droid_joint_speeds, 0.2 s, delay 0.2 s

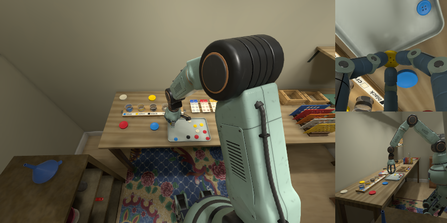R joints -14 31 107 -3 31 -97, 459 124 89, 5 2 -100, -41 91 0, 14, tips 0 -13 145, 14 7 145, -14 7 145. Torso joints 272. Base. Camera 47 201 734, 61 -7 -79, -12 -99 0

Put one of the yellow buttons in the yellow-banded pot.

[-0.23, 0.44, -0.89, -0.01, 0.28, 0.22, 1.00, 0.000, 0.000, 0.000, 0.000, 0.000, 0.000, 0.000, 0.000, 0.000, 0.000, 0.000, 0.000, 0.00]
